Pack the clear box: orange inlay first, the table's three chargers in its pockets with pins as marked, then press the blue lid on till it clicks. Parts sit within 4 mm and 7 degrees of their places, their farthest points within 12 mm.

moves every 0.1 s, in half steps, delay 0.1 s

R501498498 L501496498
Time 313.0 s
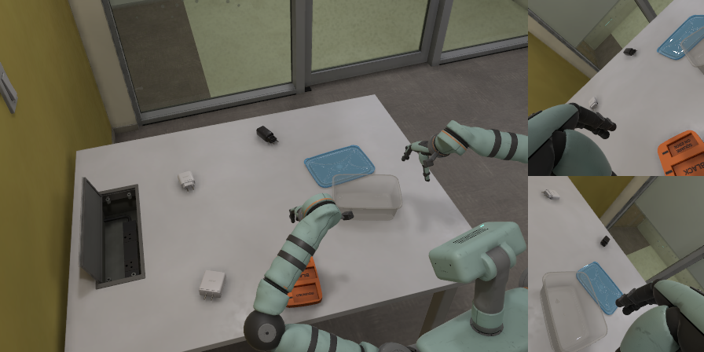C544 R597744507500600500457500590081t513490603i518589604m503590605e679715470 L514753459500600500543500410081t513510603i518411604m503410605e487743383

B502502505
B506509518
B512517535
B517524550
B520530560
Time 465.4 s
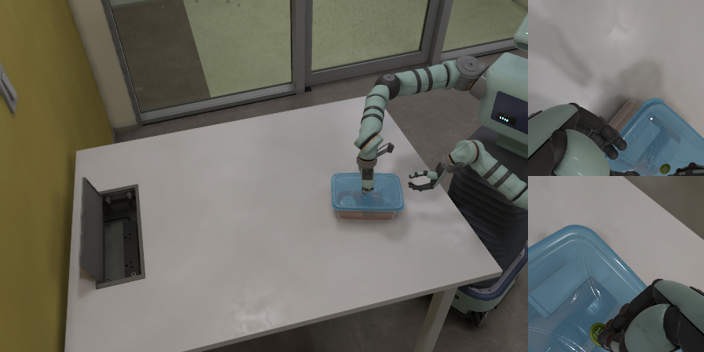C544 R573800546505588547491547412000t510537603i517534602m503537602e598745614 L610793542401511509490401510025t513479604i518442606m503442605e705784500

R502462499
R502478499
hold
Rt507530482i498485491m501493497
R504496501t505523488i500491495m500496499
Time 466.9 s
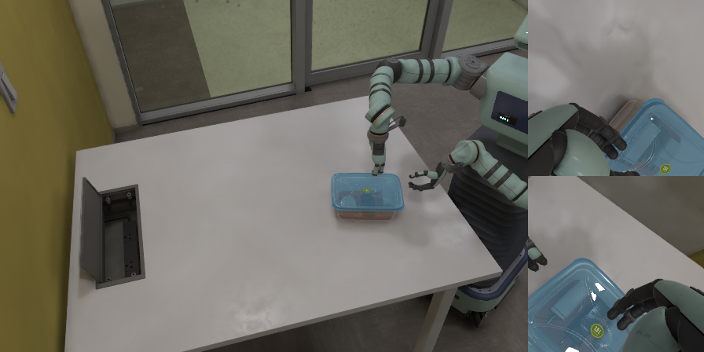C544 R581774548504588547491547412042t511512603i519567606m502567606e598731619 L610793542401511509490401510025t513479604i518442606m503442605e706784500

R518464506
hold
R504492501t501501501i499499500m501499500
Rt501501500
hold
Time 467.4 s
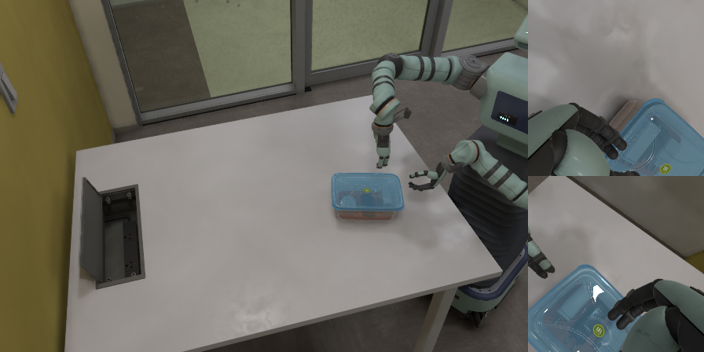C544 R583770549505588547491547412041t512512605i518566606m504566606e599729620 L610793542401511509490401510025t513479604i518442606m503442605e706784500

hold
hold
hold
hold
hold
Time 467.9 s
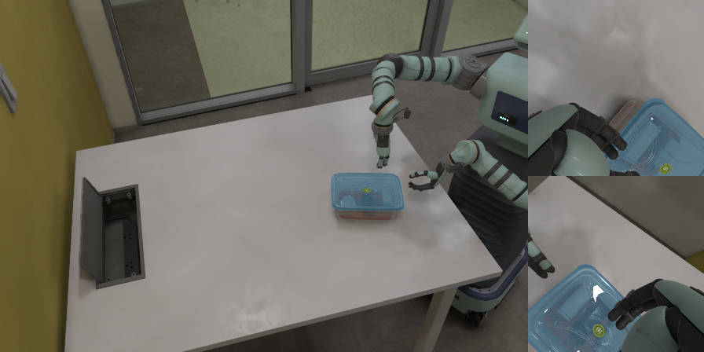C544 R583770549505588547491547412040t512513604i518566606m504566606e599729620 L610793542401511509490401510025t513479604i518442606m503442605e705784500

hold
hold
hold
hold
hold
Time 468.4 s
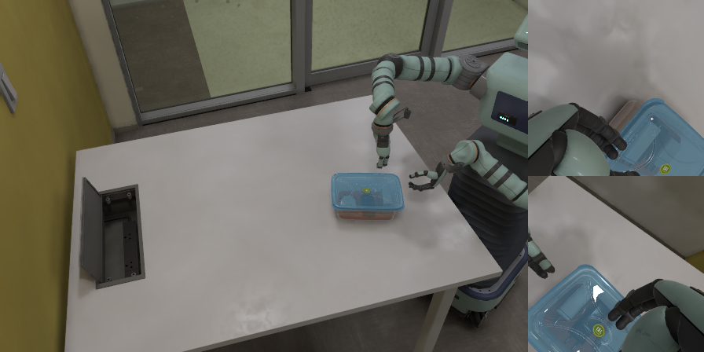C544 R583770549505588547491547412040t512513604i518566606m504566606e599729620 L610793542401511509490401510025t513479604i518442606m503442605e706784500

done
